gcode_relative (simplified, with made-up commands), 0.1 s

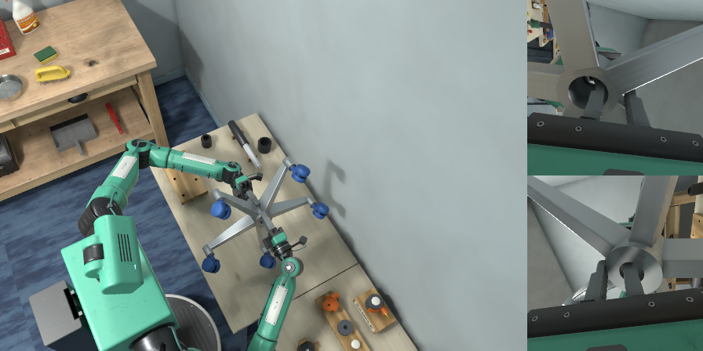R 572 63 314, 2 99 15, -1 15 -99, 21. L 573 108 311, 0 -96 28, 3 28 96, 27. Base. Camera 182 -493 1781, 28 41 -87, 86 -51 4

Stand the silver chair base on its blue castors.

T1 G91 G1 X0.0 Y0.0 Z0.0 A0.0 B0.0 C0.0 S8.8
T2 G91 G1 X0.0 Y0.0 Z0.0 A0.0 B0.0 C0.0 S8.7
